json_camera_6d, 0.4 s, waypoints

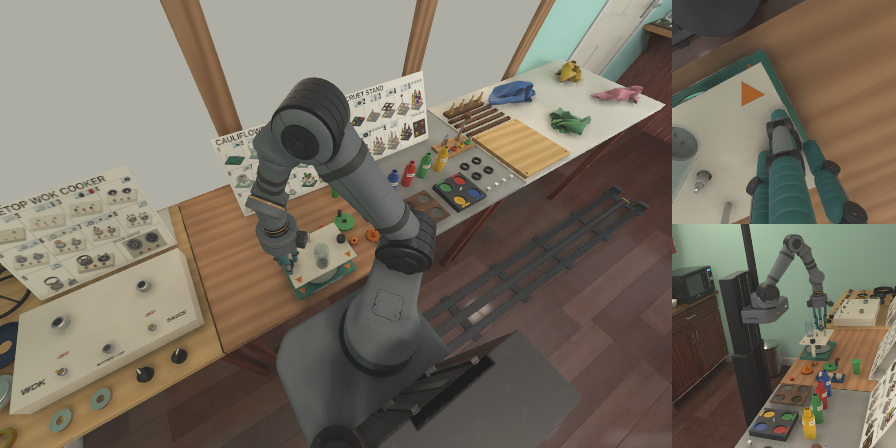R -144 120 791, 0 57 82, -69 59 -41, 36. Base. Head -31 55. Camera 835, 0 -57 -82
{"arm": {"position": [-0.144, 0.120, 0.791], "rotation": [0.725, 0.567, -0.390, -0.689, 0.595, -0.415], "gripper": 0.036}, "base": [0.000, 0.000, 0.000], "head": [-0.543, 0.966]}

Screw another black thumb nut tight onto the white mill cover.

{"arm": {"position": [-0.143, 0.120, 0.792], "rotation": [0.792, 0.503, -0.347, -0.611, 0.650, -0.453], "gripper": 0.014}, "base": [0.000, 0.000, 0.000], "head": [-0.542, 0.966]}
